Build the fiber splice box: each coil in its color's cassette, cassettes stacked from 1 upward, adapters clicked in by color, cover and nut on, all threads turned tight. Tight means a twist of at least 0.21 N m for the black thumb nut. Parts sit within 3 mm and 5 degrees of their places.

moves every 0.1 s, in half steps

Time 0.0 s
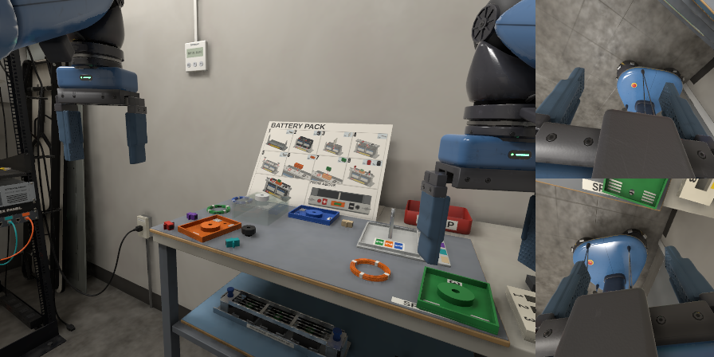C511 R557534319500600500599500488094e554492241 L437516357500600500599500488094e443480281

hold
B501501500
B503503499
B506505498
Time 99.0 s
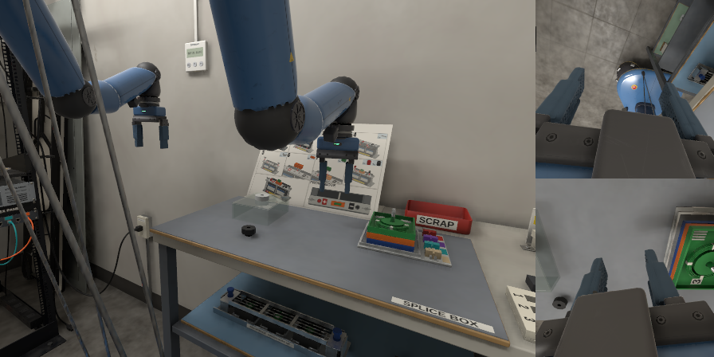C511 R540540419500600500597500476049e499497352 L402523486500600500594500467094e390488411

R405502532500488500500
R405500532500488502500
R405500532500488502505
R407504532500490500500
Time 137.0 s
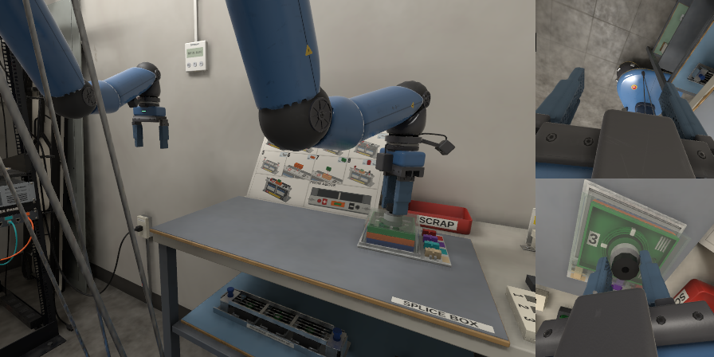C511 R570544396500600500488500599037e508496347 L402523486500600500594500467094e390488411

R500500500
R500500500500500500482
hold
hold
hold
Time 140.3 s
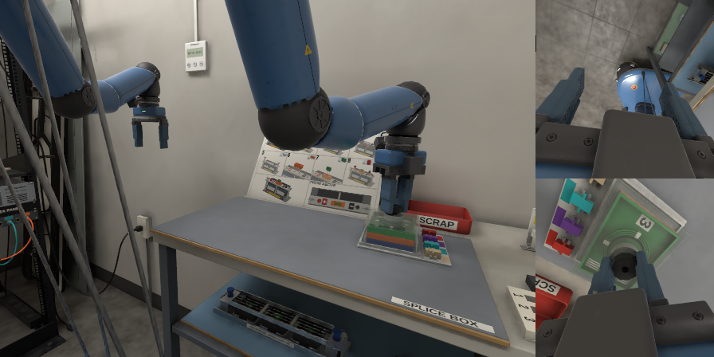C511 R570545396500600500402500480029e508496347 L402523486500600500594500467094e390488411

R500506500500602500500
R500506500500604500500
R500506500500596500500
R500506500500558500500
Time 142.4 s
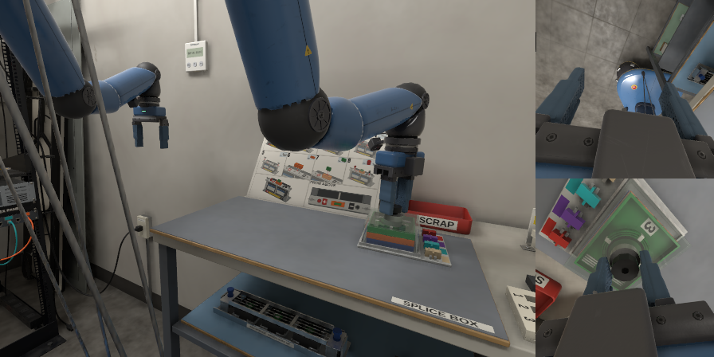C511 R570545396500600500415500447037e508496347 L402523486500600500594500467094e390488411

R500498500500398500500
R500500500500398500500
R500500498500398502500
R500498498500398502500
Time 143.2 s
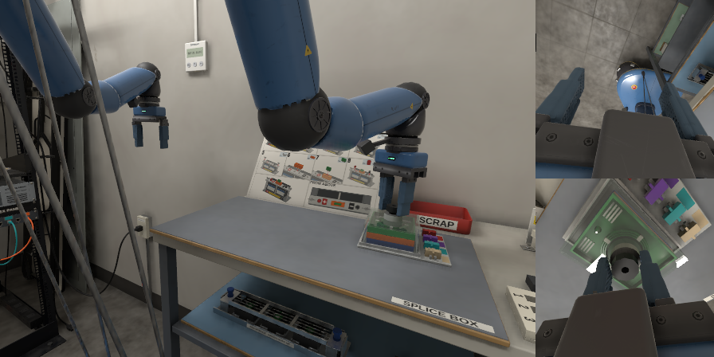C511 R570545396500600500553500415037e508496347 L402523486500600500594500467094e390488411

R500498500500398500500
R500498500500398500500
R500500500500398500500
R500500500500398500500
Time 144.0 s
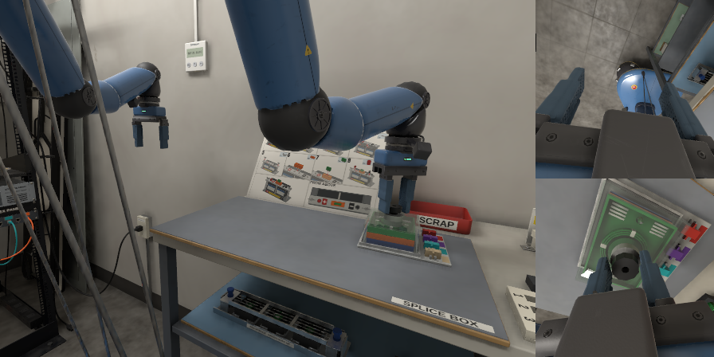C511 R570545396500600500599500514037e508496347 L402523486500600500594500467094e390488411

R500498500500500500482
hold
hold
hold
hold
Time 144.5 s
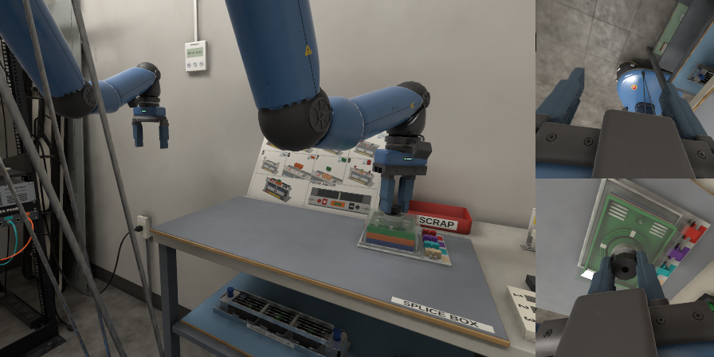C511 R570545396500600500599500514029e508496347 L402523486500600500594500467094e390488411

hold
R500500500500508500500
R500500500500542500500
R500502500500578500500
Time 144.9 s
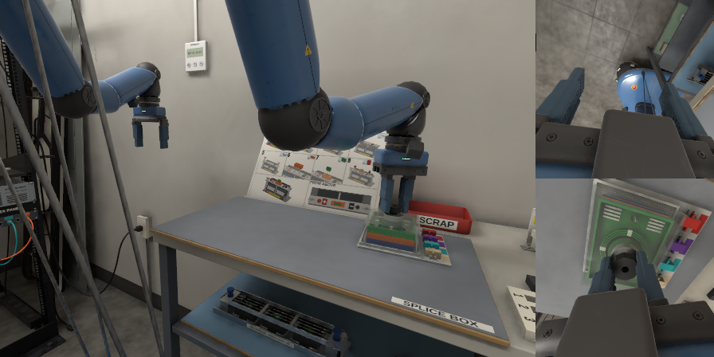C511 R570545396500600500600500491029e508496347 L402523486500600500594500467094e390488411

R500502500500592500500
R500504500500596500500
R500504500500598500500
R500504500500596500500
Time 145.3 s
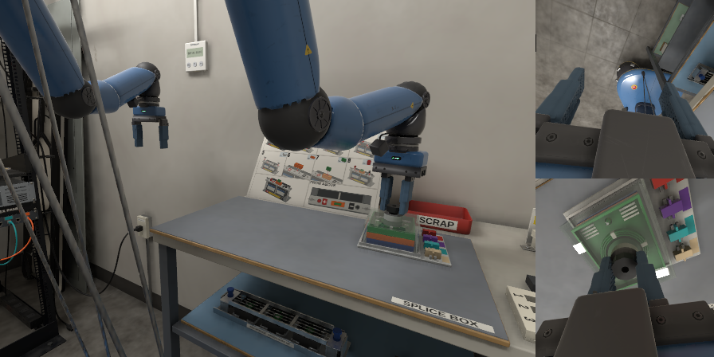C511 R570545396500600500568500427029e508496347 L402523486500600500594500467094e390488411

R500506500500596500500
R500506500500596500500
R500506500500596500500
R500506500500598500500
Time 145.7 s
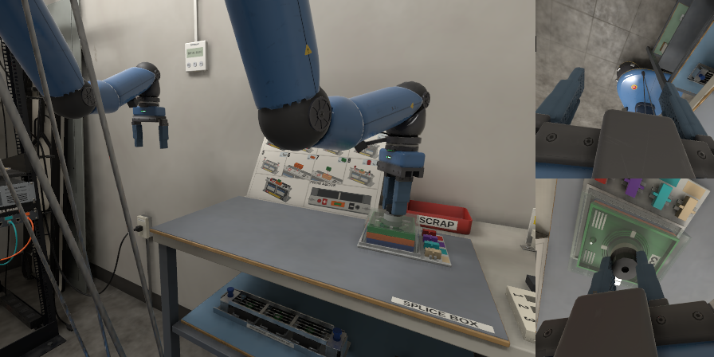C511 R570545396500600500501500400029e508496347 L402523486500600500594500467094e390488411

R500506500500598500500
R500506500500596500500
R500506500500596500500
R500506500500596500500
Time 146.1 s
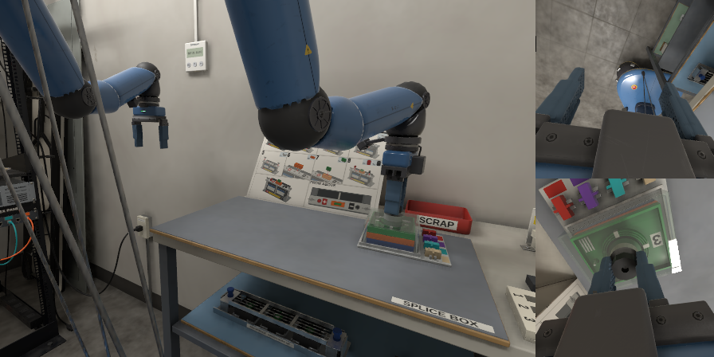C511 R570545396500600500433500426029e508496347 L402523486500600500594500467094e390488411

R500506500500596500500
R500506500500594500500
R500506500500584500500
R500506500500568500500
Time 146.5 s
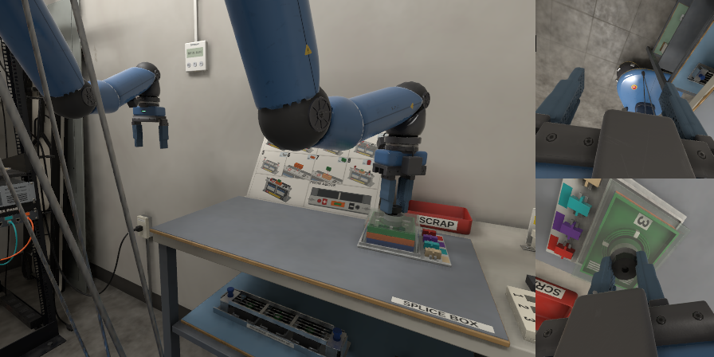C511 R570545396500600500401500483029e508496347 L402523486500600500594500467094e390488411

R500506500500554500500
R500506500500540500500
R500506500500524500500
hold
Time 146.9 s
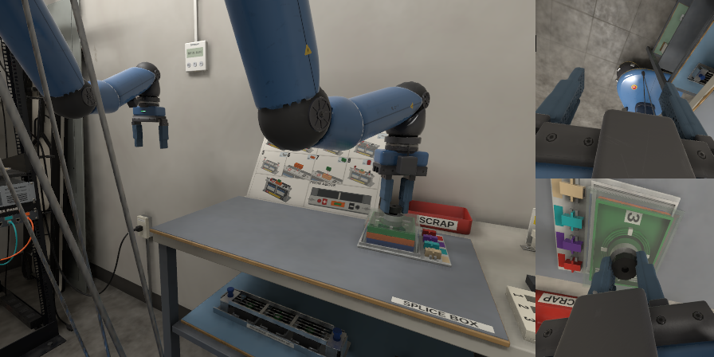C511 R570545396500600500400500507029e508496347 L402523486500600500594500467094e390488411

hold
R498504500
R498502500500502500510
hold
hold
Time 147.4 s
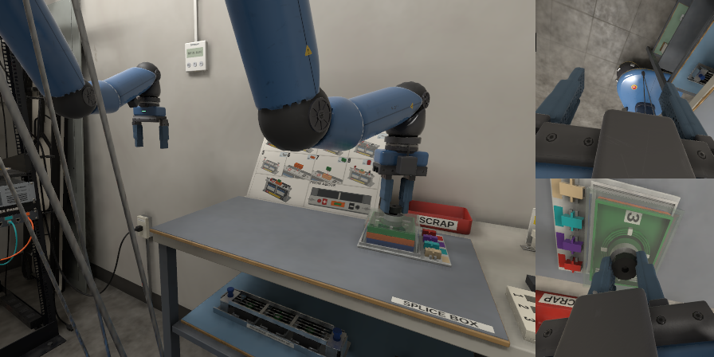C511 R570545396500600500400500507030e508496347 L402523486500600500594500467094e390488411

hold
hold
hold
R500484498
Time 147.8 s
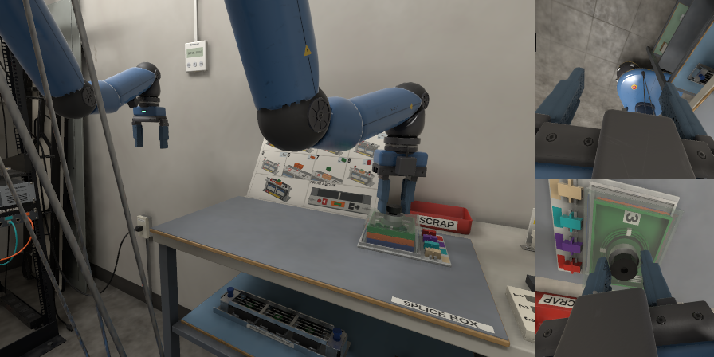C511 R570545396500600500400500508039e508496346 L402523486500600500594500467094e390488411

R503470494
R518462481
R531460461500500500510
R547466443
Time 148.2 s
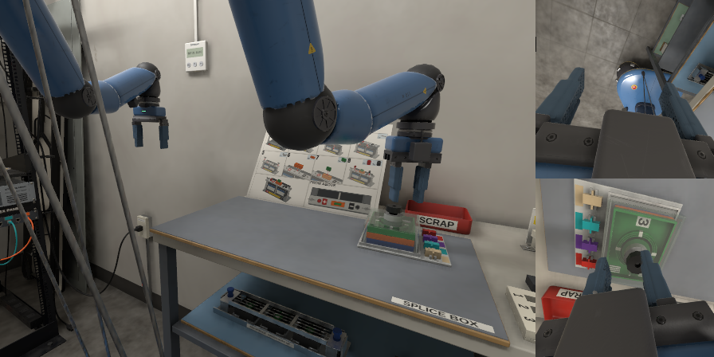C511 R575536390500600500400500508039e510496346 L402523486500600500594500467094e390488411

R557474431500500502516
R560480423
R558482425500500500506
R550484436
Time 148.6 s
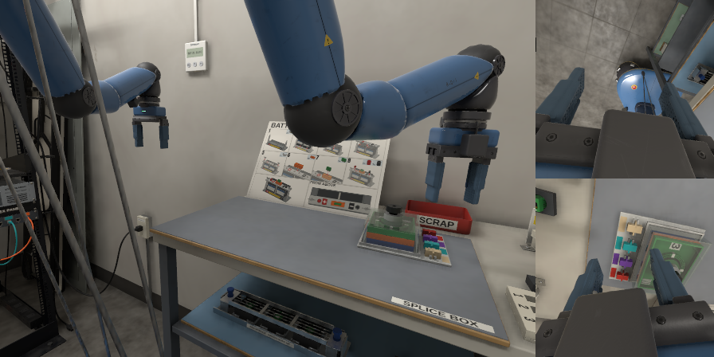C511 R586533376499600501400499508060e517494342 L402523486500600500594500467094e390488411

R542486448
R526490466
R516494480
R508496489
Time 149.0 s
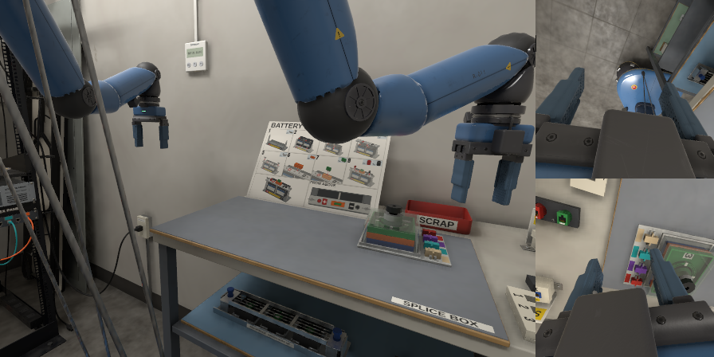C511 R593530367499600501400499508060e521493341 L402523486500600500594500467094e390488411

R503498496
hold
hold
hold
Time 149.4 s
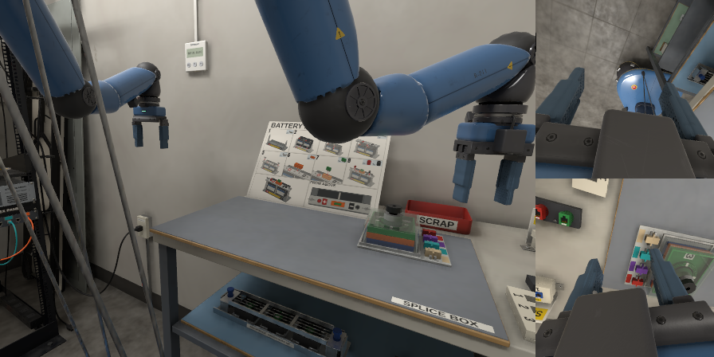C511 R593530367500600500400500508060e521492341 L402523486500600500594500467094e390488411

hold
hold
hold
hold
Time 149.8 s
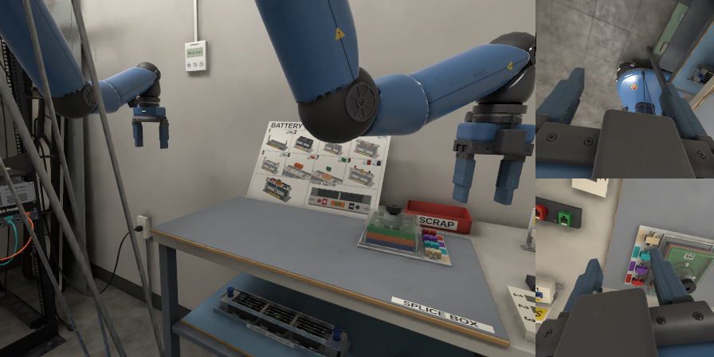C511 R593530367500600500400500508060e521492341 L402523486500600500594500467094e390488411

done
